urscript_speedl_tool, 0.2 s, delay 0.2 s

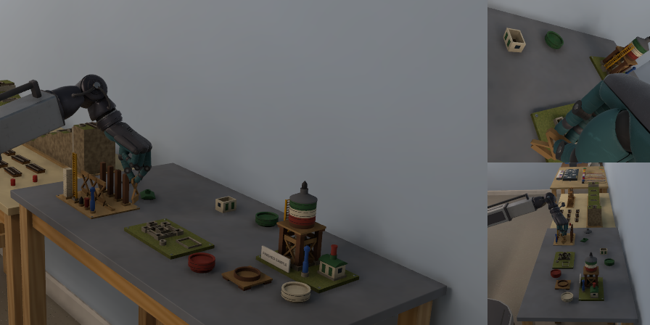R -233 559 1731, 0 100 0, 98 0 -21, 1, tips 15 39 122, 24 55 121, 7 55 123, -8 29 64, -17 31 56. Base. Camera 678, 1 28 96, 100 -5 0

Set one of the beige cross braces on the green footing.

speedl(in_tool([-0.033, 0.079, 0.006, 0.00, 0.00, 0.70]), a=5)
rq_move(255)
set_thumb([0.000, -0.005, 0.003])
set_index([0.000, 0.000, 0.000])
set_middle([-0.001, -0.005, -0.004])
set_ring([0.000, 0.000, 0.000])
set_little([0.000, 0.000, 0.000])
set_base([0.000, 0.000, 0.00])
